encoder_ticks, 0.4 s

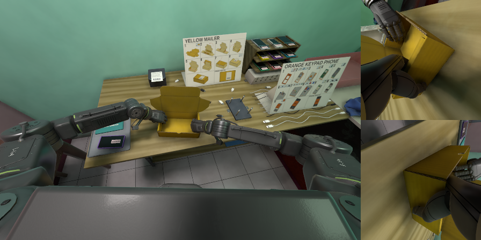R joints 46 47 -85 114 21 -39 -27, 468 -93 20, 70 -13 -70, -6 97 -23, 4, tips 13 31 104, 18 48 105, 3 46 104, -10 43 102, -23 44 92. L joints 55 49 -83 102 71 -41 -49, 483 126 27, 34 9 -94, 3 99 11, 4, tips 13 -41 101, 18 -58 105, 4 -57 105, -11 -57 102, -23 -57 92. Torso joints 753. Base. Head 1 57. Camera 122 0 610, 54 1 -84, 1 -100 0
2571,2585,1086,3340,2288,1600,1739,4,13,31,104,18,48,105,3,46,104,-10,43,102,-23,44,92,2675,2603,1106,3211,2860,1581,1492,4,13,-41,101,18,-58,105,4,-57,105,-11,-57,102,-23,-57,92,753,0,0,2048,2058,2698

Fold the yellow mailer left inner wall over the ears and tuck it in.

2563,2586,1086,3335,2274,1606,1739,0,13,59,90,16,31,97,4,41,102,-10,42,102,-23,45,92,2636,2615,1109,3265,2688,1628,1562,0,13,-44,100,17,-53,103,4,-48,101,-10,-53,101,-23,-57,92,753,0,0,2048,2056,2698
